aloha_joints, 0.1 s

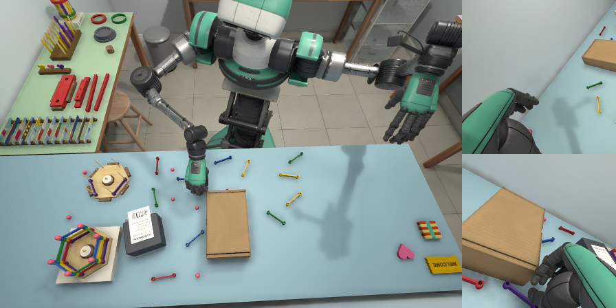R joints 85 36 -80 101 46 -65 63, 583 -27 70, 4 15 -99, 98 16 7, 7, tips 15 34 124, 20 50 122, 4 60 125, -13 61 121, -28 63 109. L joints 111 93 -46 105 96 -106 13, 353 458 401, 1 0 -100, -100 0 -1, 96, tips 15 12 123, 21 -106 124, 4 -106 125, -13 -107 122, -28 -104 102. Torso joints 193. Base. Camera 860 153 912, -46 -14 -88, -31 95 1
[1.942, 1.632, -0.796, 1.827, 1.680, -1.856, 0.224, 1.00, 0.015, 0.012, 0.123, 0.021, -0.106, 0.124, 0.004, -0.106, 0.125, -0.013, -0.107, 0.122, -0.028, -0.104, 0.102, 1.479, 0.623, -1.394, 1.762, 0.810, -1.129, 1.101, 0.07, 0.015, 0.034, 0.124, 0.020, 0.050, 0.122, 0.004, 0.060, 0.125, -0.013, 0.061, 0.121, -0.028, 0.063, 0.109, 0.193, 0.000, 0.000, 0.000]

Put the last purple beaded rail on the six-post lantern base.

[1.942, 1.631, -0.795, 1.827, 1.680, -1.856, 0.224, 1.00, 0.015, 0.012, 0.123, 0.021, -0.106, 0.124, 0.004, -0.106, 0.125, -0.013, -0.107, 0.122, -0.028, -0.104, 0.102, 1.456, 0.600, -1.422, 1.716, 0.821, -1.123, 1.081, 0.17, 0.015, 0.033, 0.124, 0.021, 0.069, 0.127, 0.004, 0.060, 0.125, -0.013, 0.061, 0.121, -0.028, 0.064, 0.109, 0.191, 0.000, 0.000, 0.000]
